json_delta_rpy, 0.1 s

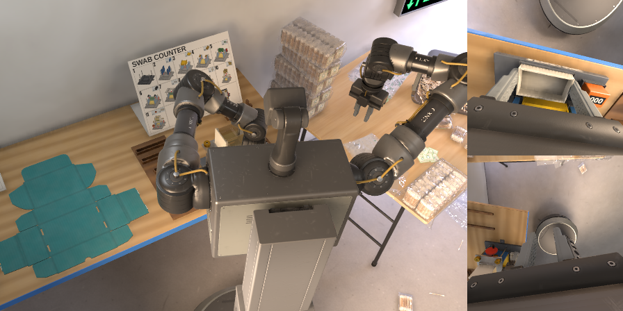R 409 -370 312, 0 0 -100, -70 -71 0, 29. L 388 -8 32, 2 1 -100, -37 93 0, 85. Base. Camera -742 285 1557, 63 -13 -77, -14 -99 5

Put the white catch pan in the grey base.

{"left": {"position": {"x": -0.1, "y": 0.0, "z": -0.4}, "rotation": {"roll": -0.2, "pitch": 0.0, "yaw": -0.1}, "grip": 0.92}}
